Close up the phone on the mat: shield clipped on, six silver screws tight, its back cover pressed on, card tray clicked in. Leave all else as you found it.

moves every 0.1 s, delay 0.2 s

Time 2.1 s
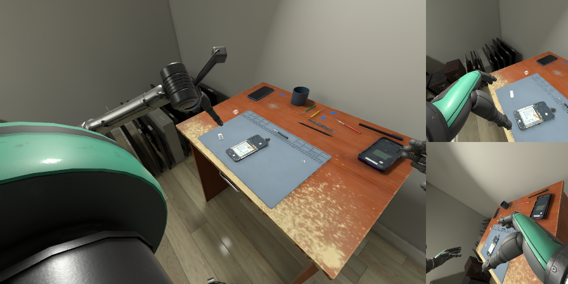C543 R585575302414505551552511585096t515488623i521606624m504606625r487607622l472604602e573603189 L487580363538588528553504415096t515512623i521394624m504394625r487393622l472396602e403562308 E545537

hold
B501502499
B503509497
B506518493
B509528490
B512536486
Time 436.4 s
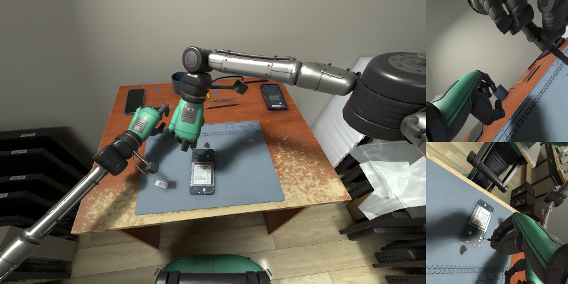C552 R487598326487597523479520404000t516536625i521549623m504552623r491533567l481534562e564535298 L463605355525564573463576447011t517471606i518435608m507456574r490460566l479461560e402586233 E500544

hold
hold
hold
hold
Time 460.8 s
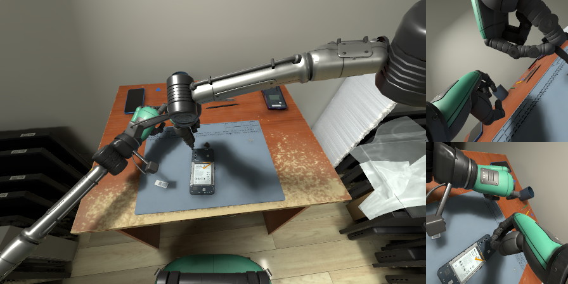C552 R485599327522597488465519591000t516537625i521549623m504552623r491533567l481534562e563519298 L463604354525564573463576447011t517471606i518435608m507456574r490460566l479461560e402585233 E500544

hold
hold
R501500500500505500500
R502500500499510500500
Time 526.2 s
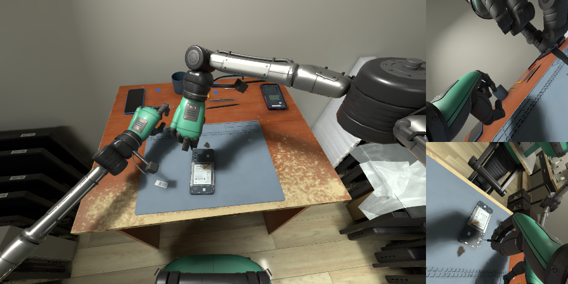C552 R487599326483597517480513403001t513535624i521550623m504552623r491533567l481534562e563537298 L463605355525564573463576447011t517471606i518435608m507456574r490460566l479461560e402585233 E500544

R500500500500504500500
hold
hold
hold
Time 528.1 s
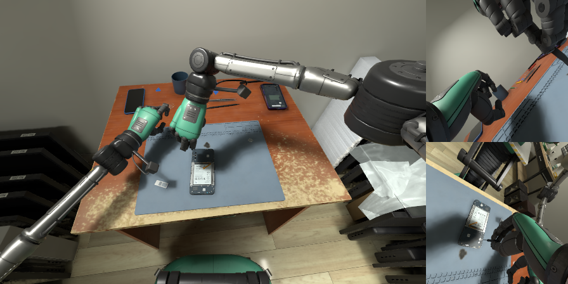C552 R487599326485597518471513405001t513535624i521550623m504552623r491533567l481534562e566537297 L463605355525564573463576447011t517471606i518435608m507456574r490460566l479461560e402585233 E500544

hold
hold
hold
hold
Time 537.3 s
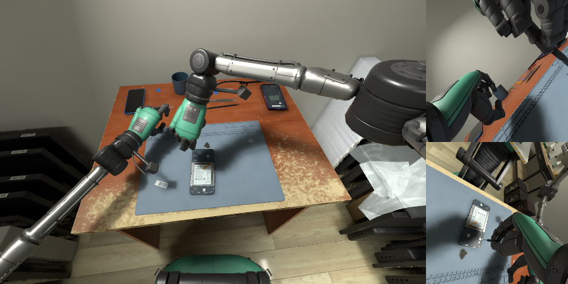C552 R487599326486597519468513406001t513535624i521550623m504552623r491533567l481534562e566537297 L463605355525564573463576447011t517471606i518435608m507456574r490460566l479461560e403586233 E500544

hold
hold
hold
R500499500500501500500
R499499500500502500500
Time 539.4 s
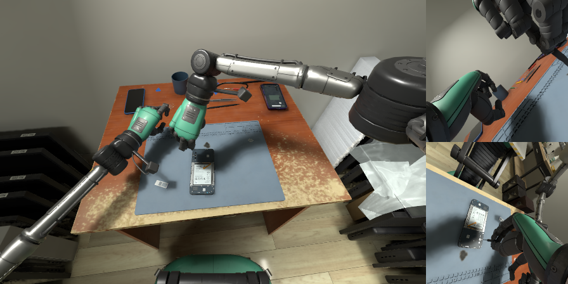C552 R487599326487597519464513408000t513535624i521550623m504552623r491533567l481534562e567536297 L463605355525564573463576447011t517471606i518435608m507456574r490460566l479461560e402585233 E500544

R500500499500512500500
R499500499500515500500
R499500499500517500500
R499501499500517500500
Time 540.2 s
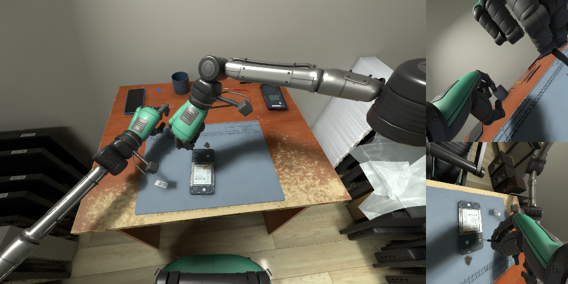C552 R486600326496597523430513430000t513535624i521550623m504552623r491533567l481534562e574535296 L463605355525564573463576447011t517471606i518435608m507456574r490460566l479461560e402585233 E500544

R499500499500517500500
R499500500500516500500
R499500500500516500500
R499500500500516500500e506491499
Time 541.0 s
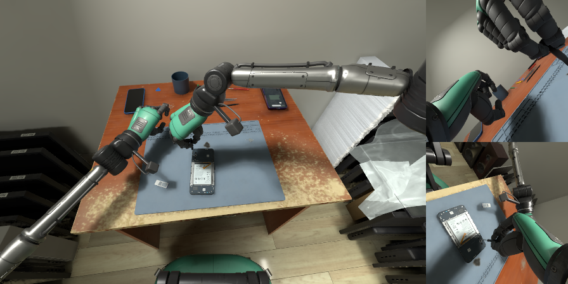C552 R486599325506597523407514466001t513535624i521550623m504552623r491533567l481534562e579530295 L463605354525564573463576447011t517471606i518435608m507456574r490460566l479461560e402585233 E500544

R500500500500507500500
hold
hold
hold
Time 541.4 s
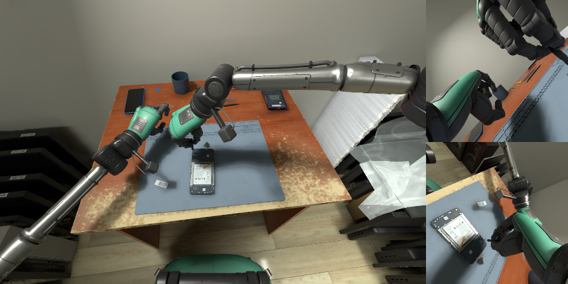C552 R486599325508597522404514477001t513535624i521550623m504552623r491533567l481534562e580529295 L463605355525564573463576447011t517471606i518435608m507456574r490460566l479461560e402585233 E500544

R500500500500504500500
R499500500500509500500
R499500500500513500500e500491500
R499500500500516500500
R499500500500518500500
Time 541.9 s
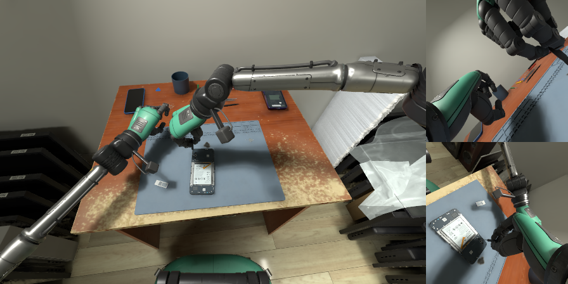C553 R486599325510597521402514484001t513535624i521550623m504552623r491533567l481534562e580527295 L463605354525564573463576447011t517471606i518435608m507456574r490460566l479461560e402585233 E500544

R499500500500519501500
R499500501500519500500
R499500501500518500500e495492501
R499500500500518500500
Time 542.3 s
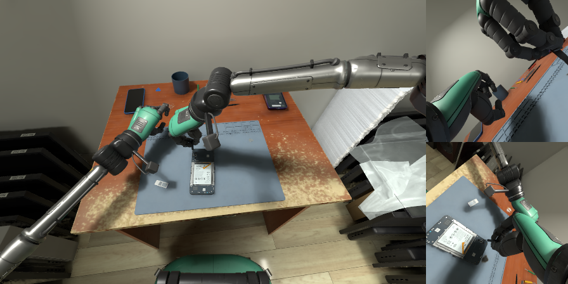C552 R486599325514597518401513509001t513535624i521550623m504552623r491533567l481534562e579524295 L463605354525564573463576447011t517471606i518435608m507456574r490460566l479461560e402585233 E500544

R499500500500518500500
R499501501500519500500
R500500501500519500500
R500500500500519500500
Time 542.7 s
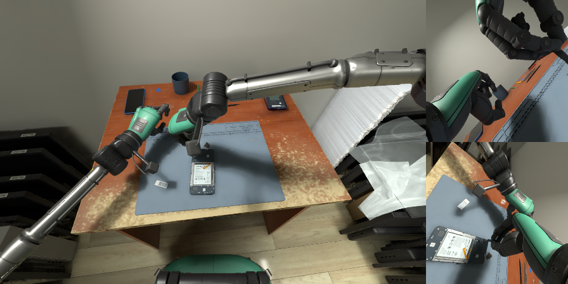C552 R486600326519597513408513537001t513535624i521550623m504552623r491533567l481534562e577522295 L463605355525564573463576447011t517471606i518435608m507456574r490460566l479461560e403586233 E500544

R499500500500518500500
R499501501500518500500e492499502
R500501501500518500500
R500500501500519500500
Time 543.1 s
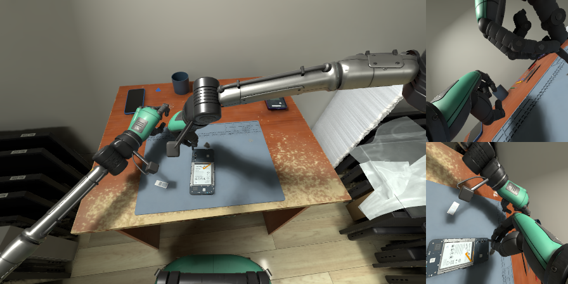C552 R485600326522597508418513556001t513535624i521550623m504552623r491533567l481534562e574523296 L463605355525564573463576447011t517471606i518435608m507456574r490460566l479461560e402585233 E500544

R500500501500519500500
R500500501500518500500
R500501501500518499500
R500501501500518499500e488500502
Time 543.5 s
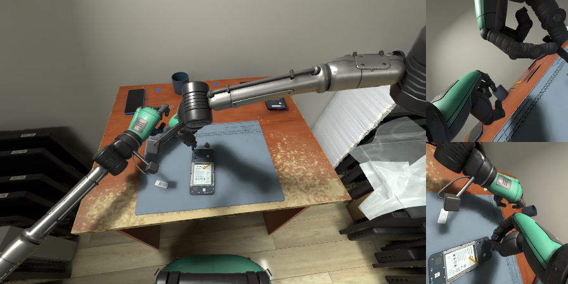C552 R485600326523597503436513576001t513535624i521550623m504552623r491533567l481534562e571523297 L463605355525564573463576447011t517471606i518435608m507456574r490460566l479461560e403586233 E500544

R499500501500518500500
R500500501500518500500
R500500501499518500500
R500500501500516500500
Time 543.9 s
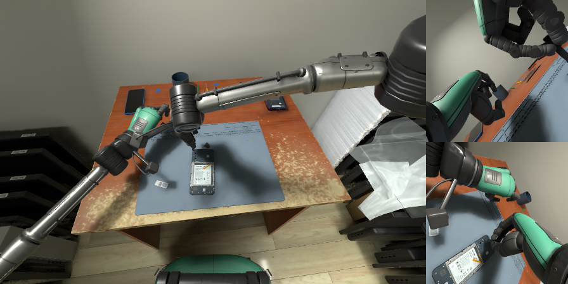C552 R485600327523597496460513591001t513535624i521550623m504552623r491533567l481534562e566524298 L463605355525564573463576447011t517471606i518435608m507456574r490460566l479461560e403586233 E500544

R500500501500512500500
R500500500500507500500
hold
hold
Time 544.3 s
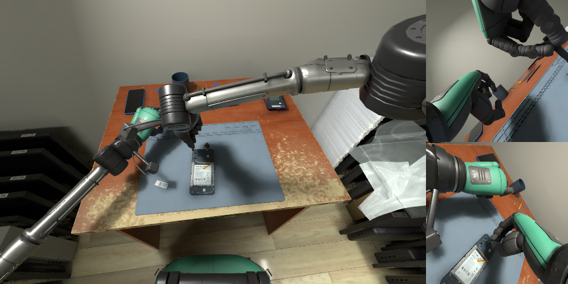C552 R485600327522597492475514596001t513535624i521550623m504552623r491533567l481534562e563525298 L463605355525564573463576447011t517471606i518435608m507456574r490460566l479461560e403586233 E500544

R501501500500504500500e497497500
R501501500500509500500
R500500501500514500500
R500500501500516499500
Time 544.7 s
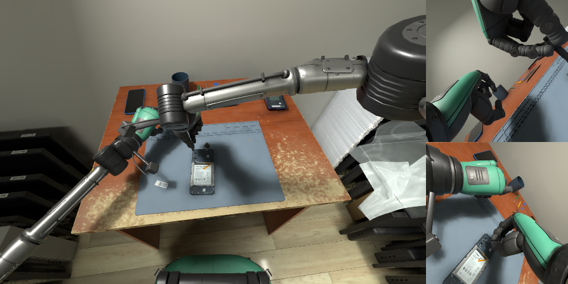C552 R486600327521597491480514597000t513535624i521550623m504552623r491533567l481534562e562525298 L463605355525564573463576447011t517471606i518435608m507456574r490460566l479461560e403586233 E500544

R500500501500518499500
R501500501500519500500
R501500500500519500500
R501501501500518500500
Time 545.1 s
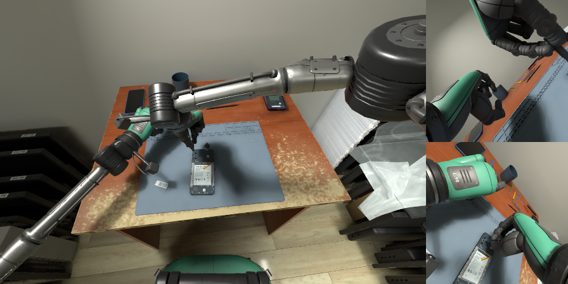C552 R485600327518597485506514599001t513535624i521550623m504552623r491533567l481534562e557527299 L463605355525564573463576447011t517471606i518435608m507456574r490460566l479461560e403586233 E500544

R500501500500518500500e488502500
R501500500500519500500
R501500500500519500500
R501500501500519500500
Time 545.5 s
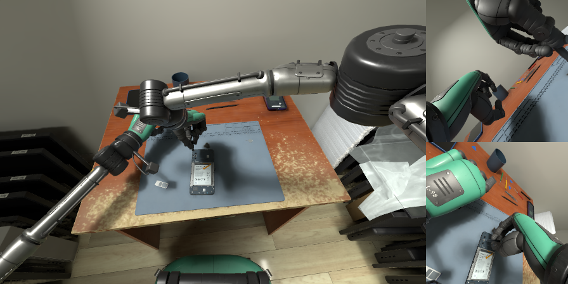C552 R486600327514597481532513594000t513535624i521550623m504552623r491533567l481534562e553528299 L463605355525564573463576447011t517471606i518435608m507456574r490460566l479461560e403586233 E500544

R500501501499518500500
R501501500499518499500
R501500500500518499500
R501500500500519500500e493514498
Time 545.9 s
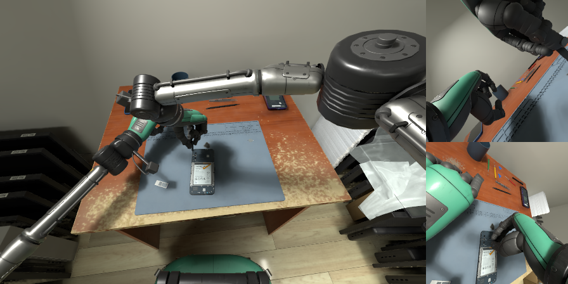C552 R486600327509597478552514584000t513535624i521550623m504552623r491533567l481534562e549530298 L463605355525564573463576447011t517471606i518435608m507456574r490460566l479461560e402586233 E500544

R501501500500519500500
R502501500500519500500
R501500500500518500500
R501500500500518500500
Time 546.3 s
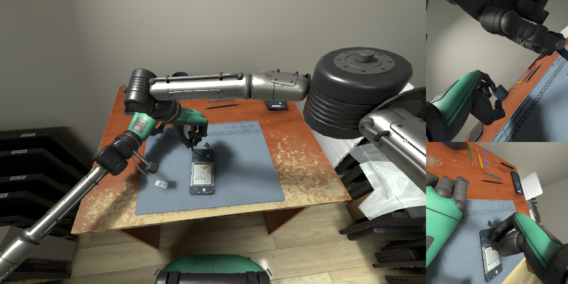C552 R486600327504597476572514568000t513535624i521550623m504552623r491533567l481534562e546535297 L463605355525564573463576447011t517471606i518435608m507456574r490460566l479461560e403586233 E500544

R501501500500518500500
R501501500500518500500
R501501500500516500500e493499499
R501500500500513500500
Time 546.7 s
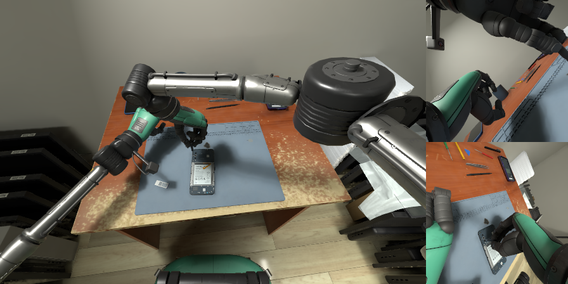C552 R486600328497597477587514547000t513535624i521550623m504552623r491533567l481534562e543537297 L463605355525564573463576447011t517471606i518435608m507456574r490460566l479461560e403586233 E500544

R500500500500507500500
hold
hold
hold
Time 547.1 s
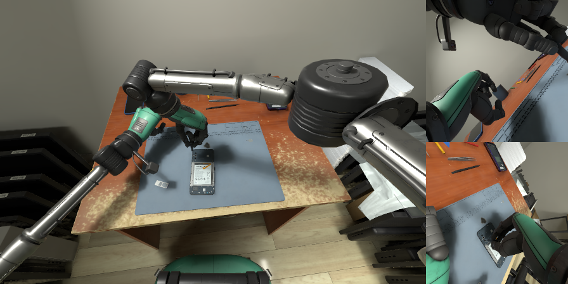C552 R486600328494597477593514533001t513535624i521550623m504552623r491533567l481534562e542537296 L463605355525564573463576447011t517471606i518435608m507456574r490460566l479461560e403586233 E500544

R501499501500501500500
R501498501
R500497501500498500500
R499497500500491500500
R499497500500480500500
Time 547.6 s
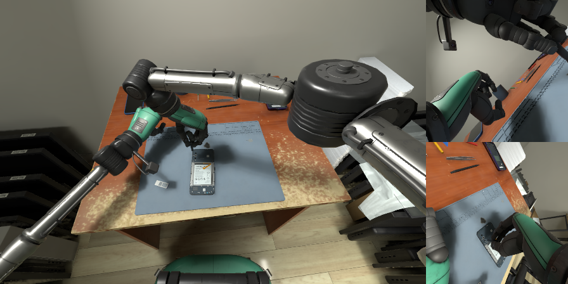C552 R486599328494597477593514533001t513535624i521550623m504552623r491533567l481534562e542536296 L463605355525564573463576447011t517471606i518435608m507456574r490460566l479461560e403586233 E500544

R499498500500470500500
R498499500500457500500
R497500499501447500500
R497500498501442500500
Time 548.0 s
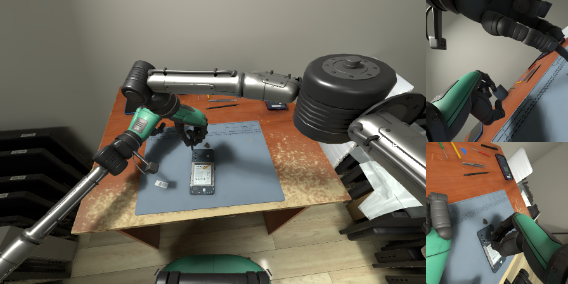C552 R486598328501597476579514560001t513535624i521550623m504552623r491533567l481534562e546534297 L463605355525564573463576447011t517471606i518435608m507456574r490460566l479461560e403586233 E500544

R497499497501441500500
R498499497500441500500
R499500496500441500500
R500500496500442501500
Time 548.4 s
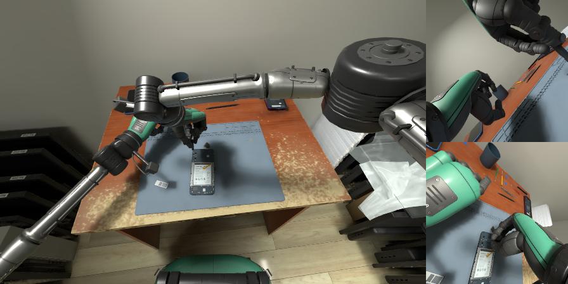C552 R485599327520597487501513599001t513535624i521550623m504552623r491533567l481534562e559530298 L463605355525564573463576447011t517471606i518435608m507456574r490460566l479461560e403586233 E500544

R500499496500442501500e539493495
R501499497500441501500e536493493
R501500497500442500500
R502499498500446501500
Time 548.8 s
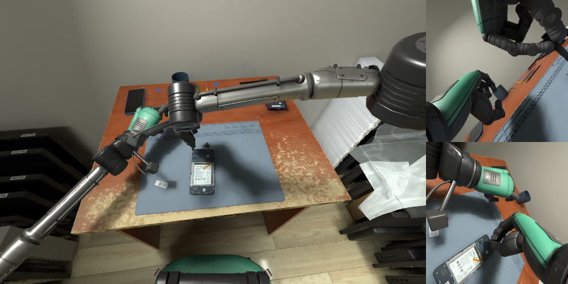C552 R485599326524597503436514576001t513535624i521550623m504552623r491533567l481534562e574527297 L463605355525564573463576447011t517471606i518435608m507456574r490460566l479461560e402586233 E500544

R502500499499450501500
R502500500499452501500
R502500500499453501500
R503500500500453501500e498515500
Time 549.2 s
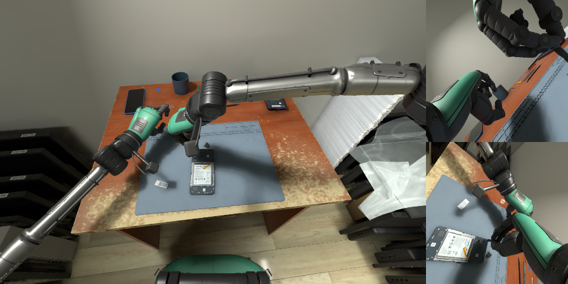C552 R486599325516597518402514512001t513535624i521550623m504552623r491533567l481534562e580528295 L463605355525564573463576447011t517471606i518435608m507456574r490460566l479461560e403586233 E500544

R503500500500449500500
R503499500500445500500
R503500500500442500500
R503500501500442500500e465507507
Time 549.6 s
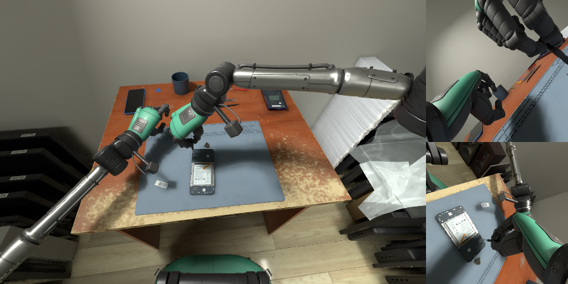C552 R486599326501597524416514448001t513535624i521550623m504552623r491533567l481534562e577535295 L463605355525564573463576447011t517471606i518435608m507456574r490460566l479461560e402586233 E500544

R502501501500449500500
R502500502500459500500
R501500501500477500500
R500500500500494499500
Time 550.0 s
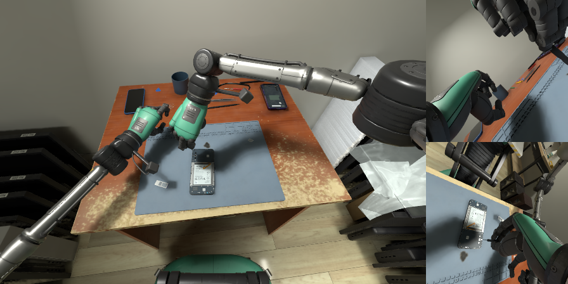C552 R487599326484597518473513405001t513535624i521550623m504552623r491533567l481534562e564538297 L462605355525564573463576446011t517471606i518435608m507456574r490460566l479461560e402586233 E500544

R500501499501505499500
R500501500501508499500
R501501500500507500500
R500501500500506500500
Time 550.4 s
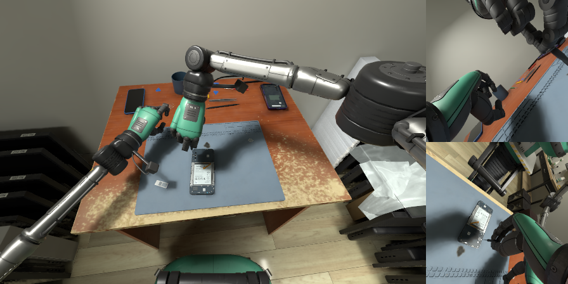C552 R487599326483597517481513403001t513535624i521550623m504552623r491533567l481534562e564538297 L463605355525564573463576447011t517471606i518435608m507456574r490460566l479461560e402585233 E500544

R500500499500504500500
hold
hold
R500500500
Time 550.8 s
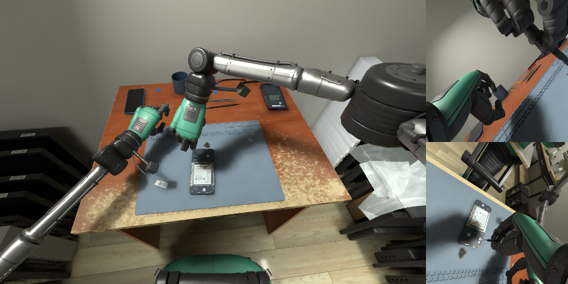C552 R487599326484597518474513404001t513535624i521550623m504552623r491533567l481534562e565538297 L463605355525564573463576447011t517471606i518435608m507456574r490460566l479461560e402585233 E500544

hold
R500500500500501500500
R500499500500502500500e501496500
R500499500500503500500
R500500500
R500501500500501500500
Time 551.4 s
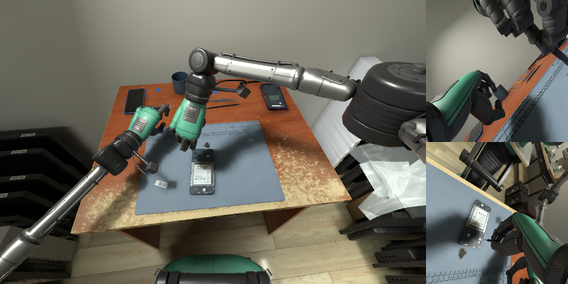C552 R487599326485597518472513405001t513535624i521550623m504552623r491533567l481534562e565537297 L463605355525564573463576447011t517471606i518435608m507456574r490460566l479461560e403585233 E500544

R500501500500501500500
hold
hold
hold
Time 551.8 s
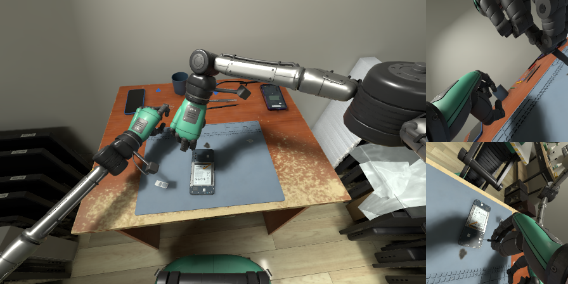C552 R487600326485597518470513405001t513535624i521550623m504552623r491533567l481534562e566538297 L463605355525564573463576447011t517471606i518435608m507456574r490460566l479461560e403586233 E500544

hold
R500499500
R500498500
R500498500500501500500
R500499499500503500500
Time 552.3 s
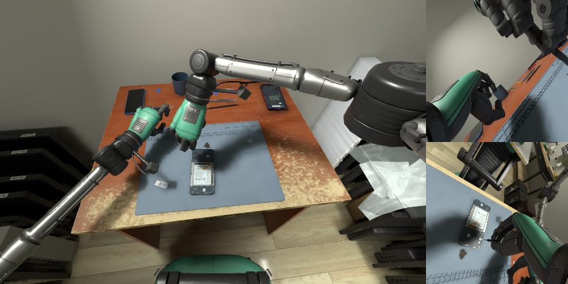C552 R487600326485597518470513405001t513535624i521550623m504552623r491533567l481534562e566538297 L463605355525564573463576447011t517471606i518435608m507456574r490460566l479461560e403586233 E500544

hold
hold
R500501500500501500500
hold
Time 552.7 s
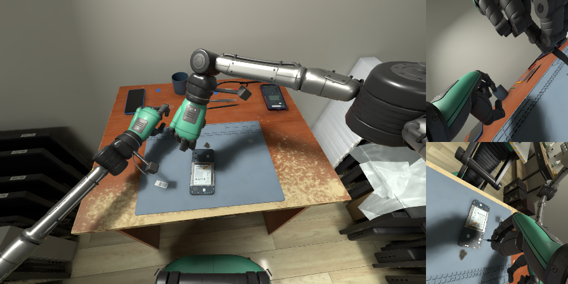C552 R487599326486597519468513406001t513535624i521550623m504552623r491533567l481534562e566537297 L463605355525564573463576447011t517471606i518435608m507456574r490460566l479461560e403586233 E500544

hold
R500500500
hold
hold
hold
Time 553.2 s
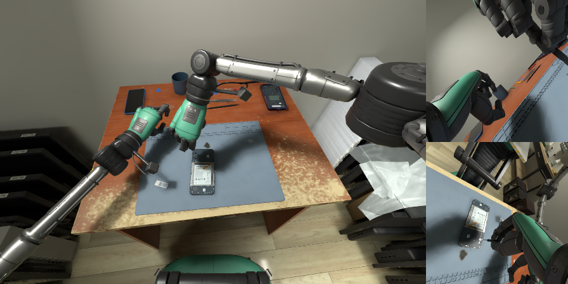C552 R487600326486597519467513406001t513535624i521550623m504552623r491533567l481534562e566538297 L463605355525564573463576447011t517471606i518435608m507456574r490460566l479461560e403586233 E500544

R500501500
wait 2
R500500500500504500500
R500500500500508500500
R500501499500512500500
R499501499500515500500
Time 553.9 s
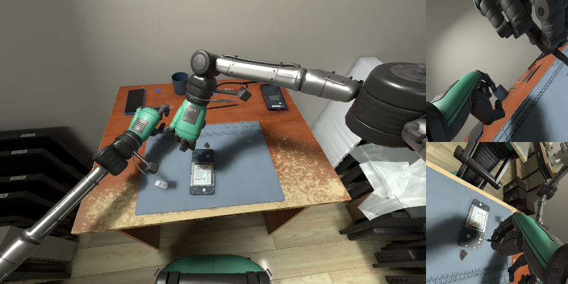C552 R487600326486597519464513408001t513535624i521550623m504552623r491533567l481534562e567538297 L463605355525564573463576447011t517471606i518435608m507456574r490460566l479461560e403586233 E500544

R499500499500516500500
R499500500500517500500e511496499
R499500500500517500500
R499500500500517500500
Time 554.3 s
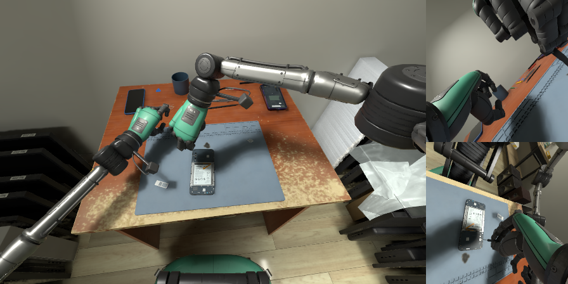C552 R486600326491597522446513417001t513535624i521550623m504552623r491533567l481534562e572538296 L463605355525564573463576447011t517471606i518435608m507456574r490460566l479461560e403586233 E500544

R499500499500516500500
R500500499500516500500
R499500500500517500500
R499500500500517501500e509494498
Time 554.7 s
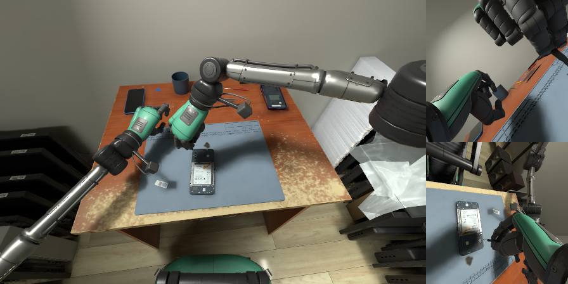C552 R486600325496597523428514432001t513535624i521550623m504552623r491533567l481534562e576536295 L463605355525564573463576447011t517471606i518435608m507456574r490460566l479461560e402585233 E500544

R499500500500517501500
R500500500500516500500
R499500500500516500500
R499500500500516500500
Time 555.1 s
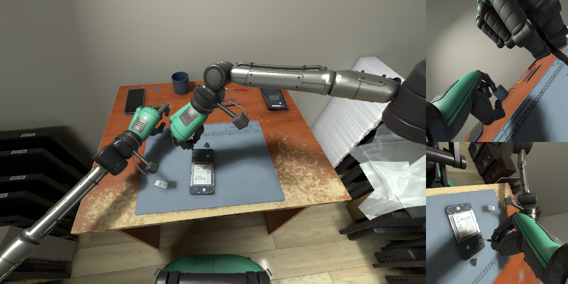C552 R486600326501597524414513451001t513535624i521550623m504552623r491533567l481534562e579534295 L463605355525564573463576447011t517471606i518435608m507456574r490460566l479461560e402585233 E500544

R499500500500514500500
R500500500500511500500
R500500500500506500500
hold
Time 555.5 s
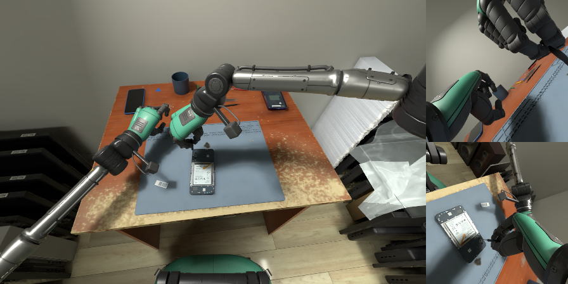C552 R486600326506597523406513469001t513535624i521550623m504552623r491533567l481534562e580532294 L463605355525564573463576447011t517471606i518435608m507456574r490460566l479461560e402586233 E500544

hold
R500500500500505500500
R499500500500509500500e501492500
R499500500500514500500
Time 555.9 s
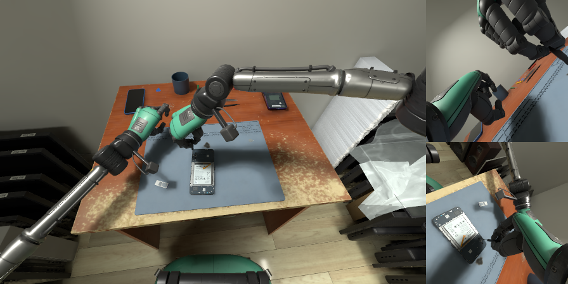C552 R486600326507597523405513473001t513535624i521550623m504552623r491533567l481534562e581531294 L463605355525564573463576447011t517471606i518435608m507456574r490460566l479461560e402586233 E500544

R499500500500516500500
R499500500500518500500
R499500500500518500500
R499500500500519500500
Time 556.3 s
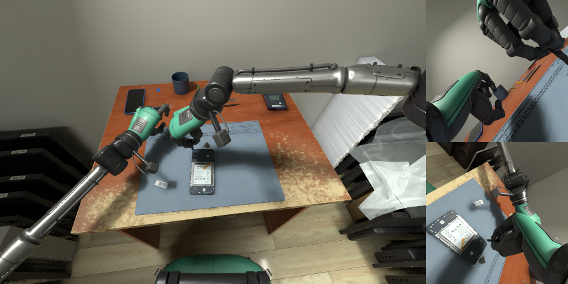C552 R486600326512597521401513493001t513535624i521550623m504552623r491533567l481534562e580528294 L463605355525564573463576447011t517471606i518435608m507456574r490460566l479461560e402586233 E500544

R499500500500519500500
R499500501500519500500e496494501
R499500500500518500500
R500500500500518500500
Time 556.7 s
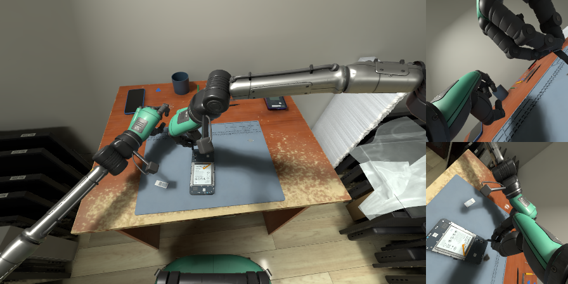C552 R486600326517597517403513518001t513535624i521550623m504552623r491533567l481534562e579526295 L463605355525564573463576447011t517471606i518435608m507456574r490460566l479461560e403585233 E500544

R500501500500518500500
R499500501500519500500
R499500501500519500500
R499500501500518500500e491499503
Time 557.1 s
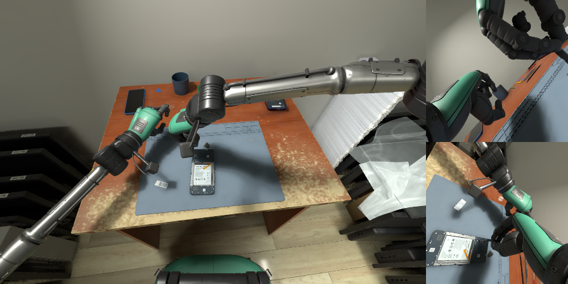C552 R486600326520597512410513542001t513535624i521550623m504552623r491533567l481534562e577526296 L463605355525564573463576447011t517471606i518435608m507456574r490460566l479461560e403586233 E500544

R500500501500518500500
R500501501500518500500
R499500501500519500500
R500500501500519500500
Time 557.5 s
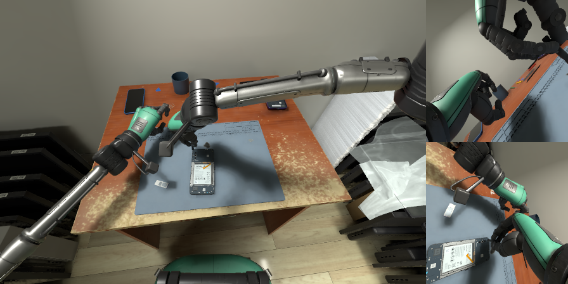C552 R485600326523597506426513566001t513535624i521550623m504552623r491533567l481534562e574526296 L463605355525564573463576447011t517471606i518435608m507456574r490460566l479461560e402586233 E500544

R500500501500518500500
R500500501500518500500e488500502
R500500501499518499500
R500500501499518499500
